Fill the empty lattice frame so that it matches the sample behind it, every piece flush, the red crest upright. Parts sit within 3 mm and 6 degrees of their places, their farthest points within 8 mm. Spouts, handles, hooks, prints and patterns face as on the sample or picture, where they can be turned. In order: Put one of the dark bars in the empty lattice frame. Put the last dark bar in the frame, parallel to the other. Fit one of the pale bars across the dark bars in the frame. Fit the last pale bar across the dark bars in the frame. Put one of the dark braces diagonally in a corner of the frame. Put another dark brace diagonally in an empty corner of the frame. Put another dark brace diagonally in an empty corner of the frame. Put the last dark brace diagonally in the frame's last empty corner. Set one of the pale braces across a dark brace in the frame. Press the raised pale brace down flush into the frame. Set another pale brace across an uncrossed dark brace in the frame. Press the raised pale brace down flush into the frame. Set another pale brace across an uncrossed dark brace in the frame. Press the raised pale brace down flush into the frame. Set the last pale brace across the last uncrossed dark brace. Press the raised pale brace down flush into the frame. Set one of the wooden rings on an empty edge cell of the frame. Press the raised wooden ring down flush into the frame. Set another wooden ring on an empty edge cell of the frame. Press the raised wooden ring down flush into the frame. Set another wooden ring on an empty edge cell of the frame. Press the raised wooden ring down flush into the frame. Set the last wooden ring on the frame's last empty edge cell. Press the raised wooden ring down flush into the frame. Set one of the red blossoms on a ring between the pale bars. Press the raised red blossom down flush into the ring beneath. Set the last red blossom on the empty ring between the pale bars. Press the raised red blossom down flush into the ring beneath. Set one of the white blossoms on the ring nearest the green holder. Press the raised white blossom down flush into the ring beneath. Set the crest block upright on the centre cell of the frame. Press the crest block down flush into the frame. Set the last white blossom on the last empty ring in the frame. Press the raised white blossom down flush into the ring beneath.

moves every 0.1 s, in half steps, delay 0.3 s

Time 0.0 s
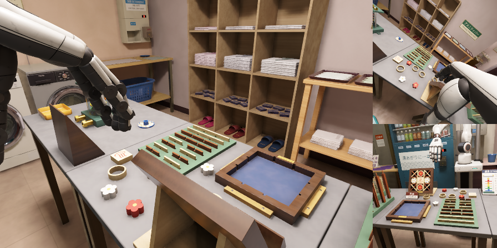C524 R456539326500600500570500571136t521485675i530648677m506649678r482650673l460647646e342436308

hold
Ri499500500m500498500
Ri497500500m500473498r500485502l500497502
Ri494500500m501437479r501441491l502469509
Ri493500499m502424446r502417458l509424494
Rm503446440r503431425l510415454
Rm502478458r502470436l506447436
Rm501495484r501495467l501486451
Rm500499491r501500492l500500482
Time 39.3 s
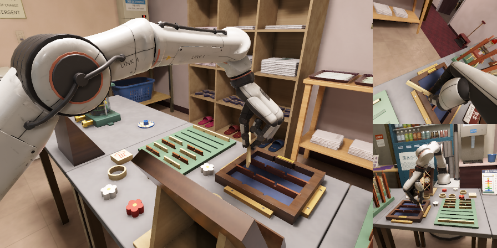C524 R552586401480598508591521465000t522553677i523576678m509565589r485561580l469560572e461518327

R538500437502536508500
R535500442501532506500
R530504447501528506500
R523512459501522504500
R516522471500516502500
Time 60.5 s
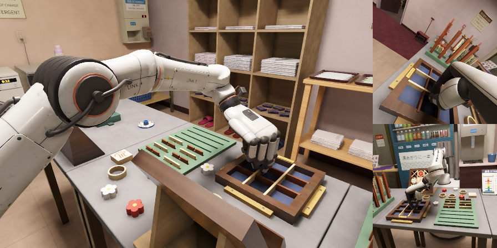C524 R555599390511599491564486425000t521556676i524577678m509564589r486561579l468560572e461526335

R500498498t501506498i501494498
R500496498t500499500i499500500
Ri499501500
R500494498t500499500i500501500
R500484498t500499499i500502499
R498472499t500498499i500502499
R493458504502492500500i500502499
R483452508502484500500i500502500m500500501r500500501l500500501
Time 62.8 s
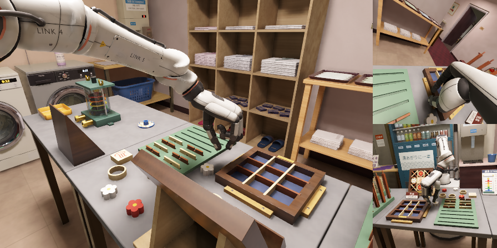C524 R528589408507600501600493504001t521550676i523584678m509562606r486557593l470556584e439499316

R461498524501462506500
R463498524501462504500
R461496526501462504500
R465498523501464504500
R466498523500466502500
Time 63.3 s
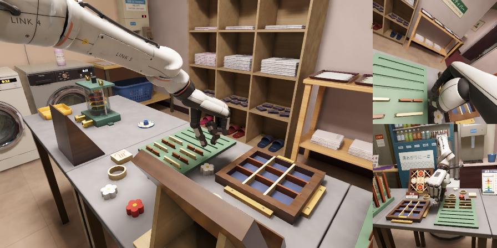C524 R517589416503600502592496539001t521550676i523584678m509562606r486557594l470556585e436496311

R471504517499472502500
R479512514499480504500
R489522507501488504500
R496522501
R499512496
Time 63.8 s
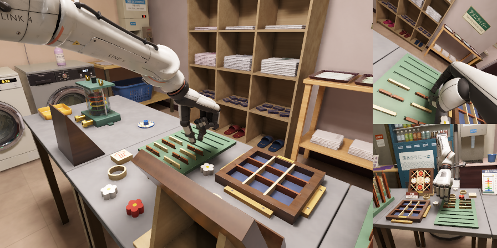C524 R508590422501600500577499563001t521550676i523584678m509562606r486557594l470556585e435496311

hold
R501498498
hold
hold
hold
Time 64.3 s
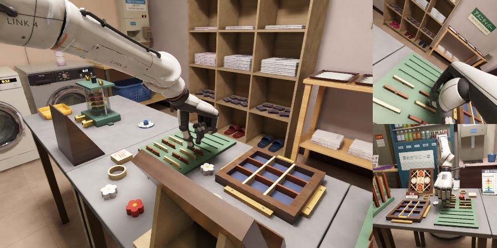C524 R508594422500600501576499565001t521550676i523584678m509562606r486557594l470556585e436496311

hold
R500506498
R501512498
R501518498
R501516498t500502500i500497500
R500514498t500504500i500495500
R500512498t500504500i500495500
Rt500504500i500495500
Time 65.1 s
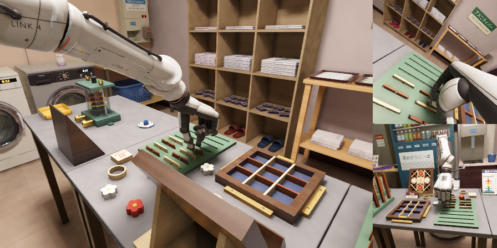C524 R508596422500600501576499565001t521550676i523584678m509562606r486557594l470556585e437497312

Rt500504500i501495500
R500500498t500501499i500498499
Rt501505498i501494497m500500497r500500498l501500498
Rt501509497i501491496m500499495r500500496l501501496
Rt501509497i502491497r500500496
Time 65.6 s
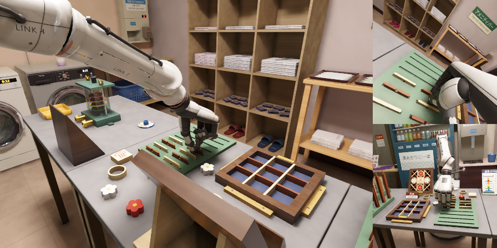C524 R508599422500600501576499565000t521554677i523578679m509562606r486557594l470556585e437497313

Rm500500495r500500496l501501496
Rm500500495r500500496l501501497
R500498498i501491497r500501496l501501497
R500488498m500500496r500501496l500501497
R500474498m500500496r500501496l500500497
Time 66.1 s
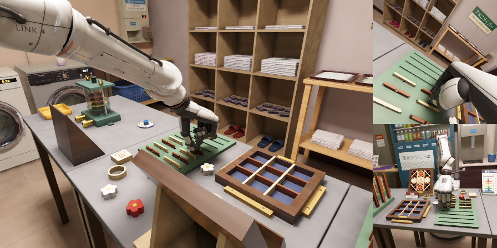C524 R508599422500600501576499565000t521555676i524577678m509562599r486557588l470557580e437497313

R505448497502504500500m500500496r500501496l500501497
R517434494502508500500m500500496r499501496l500501497
R548444484502520500500
R574472474502532500500m500501497r499502498l500501498
R587490470502536500500
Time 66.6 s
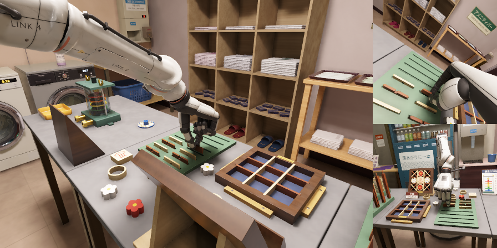C524 R508594422500600502577499564000t521555676i523577678m509562593r486558583l470558575e436496311

R591496469503538497500
R589498470503538495500
R589500470503540495500
R590500472503540495500
R588502472501538496500
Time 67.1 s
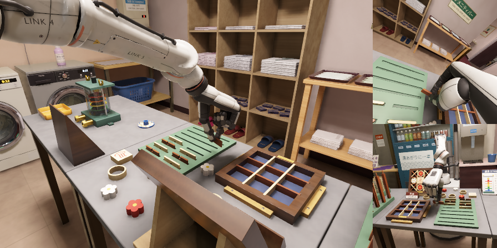C524 R527586416501600504591497541000t521555676i523577678m509563590r485560580l469560572e441498313

R584502471501536496500
R576504475501532496500
R561510479501526496500
R544520485501520496500
R523524492
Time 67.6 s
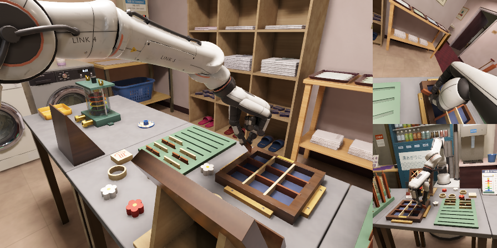C524 R551586409505600506600495507000t521555676i523577678m509563590r485560580l469560572e451506319

R505524497
R500514498
R500504498500500498500
R500498498
hold
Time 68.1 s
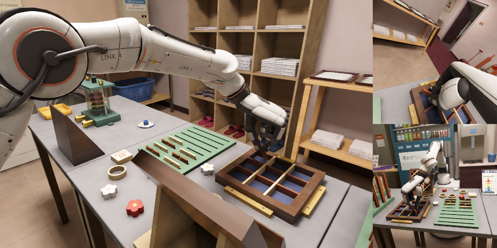C524 R561591406508600506599493492000t521555676i523577678m509563590r485560580l469560572e456511323

hold
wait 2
R498502500501502504500
R499506502501502506500
R500508500
R501504498500500502500
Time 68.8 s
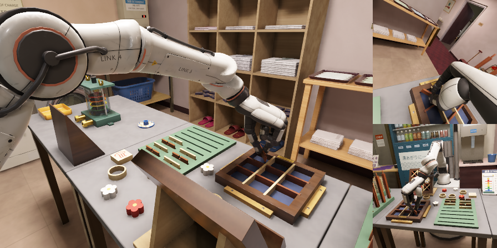C524 R561592406508599505599492492000t521555676i523577678m509563590r485560580l469560572e456511323

R501500496498500500500
R499500496
R498500499496500501500
R500502500494500501500
R500502502494500499500
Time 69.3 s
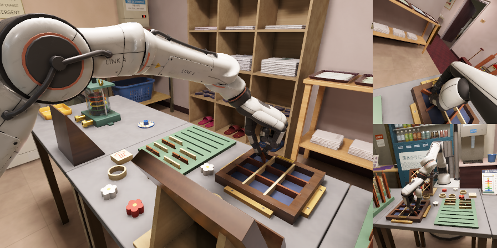C524 R561594406506600505599495491000t521555676i523577678m509563590r485560580l469560572e457513324

R498504500496500499500
R498502500
hold
hold
hold
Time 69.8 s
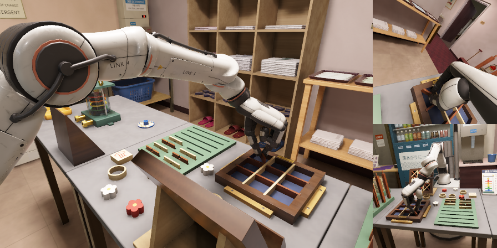C524 R561594406505600501599495491000t521555676i523577678m509563590r485560580l469560572e458514326

hold
R498506499t503516495i503485494m500500501r500501501l501499501
R498512499t504526490i505475489
R500518500t504528488i505472487r500501500
R500522500m500501499l500500499
R498522499r500501499
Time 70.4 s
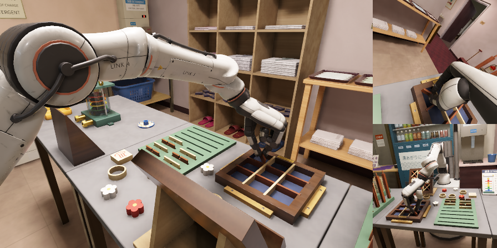C524 R561595406505600501599495491000t521556676i523576678m509563590r486560580l469559573e458515326

R498520499t504527489
hold
hold
hold
hold
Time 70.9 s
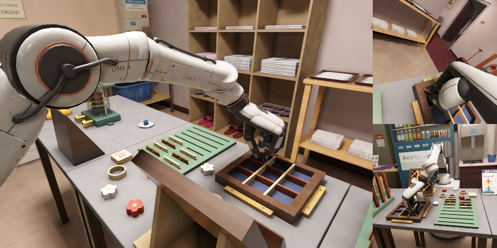C524 R561599406506600501599494491000t522557675i524576678m509564589r486561580l469559572e458515326

hold
R498504499t503521492i503477490m500500499r500500499
R498498499t503514495i502484494
Rt501505498i501494498m500499500
R500496498t501500500i501500500m500500501r500500501
Rt500499500i500501500
R500494498t500499500i500502500
R500484498t500498500
R496472499i500502499
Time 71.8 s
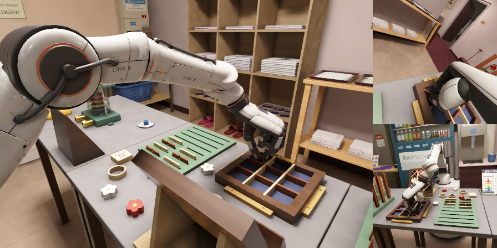C524 R561599406505600501599495491000t521555676i524577678m509564589r486561580l469559572e458515326

R484458500500496500500m500499501r500500501l500499501
R465452500500488500500t500498500i499503500m500501505r499500504l501498505
R435462502500476502500t500498501m500498509r500497508
R408482502499468502500t500498501i499502501m500499505r500498505l501498508
R395496501499464502500t500498501m500497507r500499503l500500505
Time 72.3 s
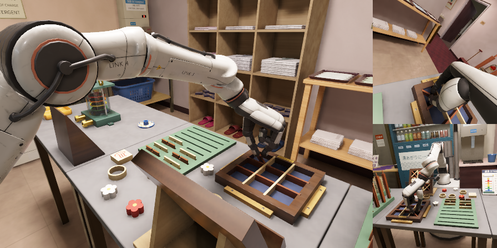C524 R559592406505600501600495494000t521553676i524580677m509564591r486561581l468558573e455511324

R391498502500462502500m500499507r500500503l500500504
R394498504501464504500m500500507l501500502
R392498504499464504500m500500503r500500503l501499503
R396498503499464504500m499500501r500500503
R396498503499464504500
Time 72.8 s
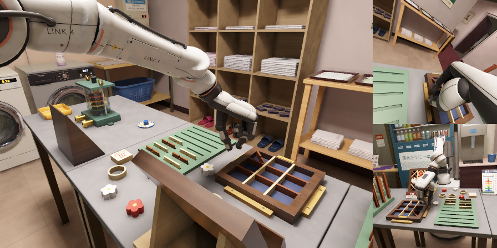C524 R536589407505600501598495521001t521550677i523583678m509561602r486559588l469557581e443499314

R400498502499464504500m500500501r500499502
R408500502499468504500
R426506502501474504500r500499501
R447514503501482504500
R473520500499490504500
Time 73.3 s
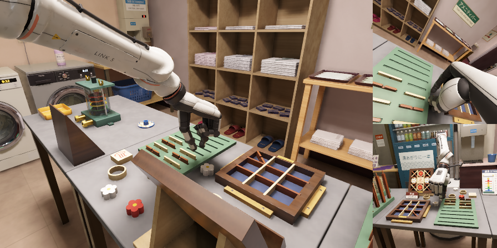C524 R507589409503600501585497553001t521550677i523583678m509561605r486558593l469556584e430492302

R492522500
R500514498
hold
R500498498
hold
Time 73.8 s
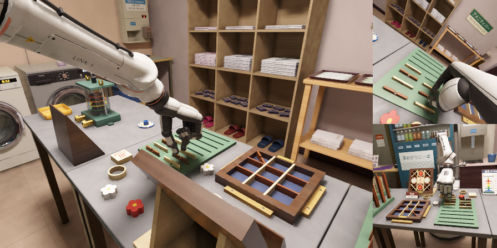C524 R495593409501600500576499565001t521550677i523583678m509561606r486557593l470556584e427491299

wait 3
R501506498
R501512498502500500500
R501516498
R500516498t501504500i500497500
R500514498t500506500i500495500
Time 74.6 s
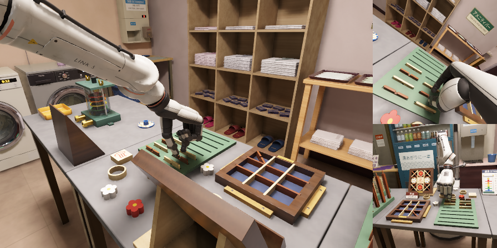C524 R495595409501600501576499565001t521550677i523583678m509561606r486557594l470556584e428491300

R500512498i500495500
Rt500505500i501494500
R500502498t500502499i500498499
Rt501505498i501495498m500500498r500500499l501500499
Rt501509496i501491496m500499495r500500496l501501496
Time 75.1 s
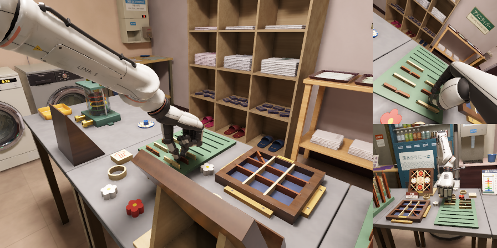C524 R495599409501600501576498565000t521555677i523579679m509561606r486557594l470556584e429491301

Rt502510497i502490497
Rm500500495r500500496l501501496
Rt501509497m500500495r500500496l501501497
R500500498r500500496l501501497
R500498498m500500496r500501496l500501497
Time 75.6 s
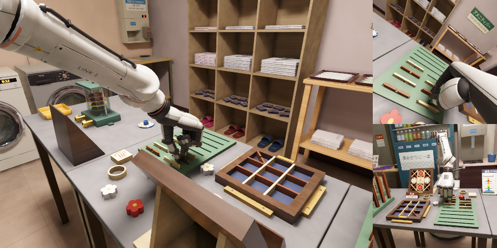C524 R495599409501600502576498565000t521556676i523578678m509561601r486557590l470556581e429491301

R500488498m500500496r500501496l500500497
R500474498m500500496r499501496l500500497
R505450495500496500500m500501496r499501496l500501497
R514434490500492500500
R531448482502484501500
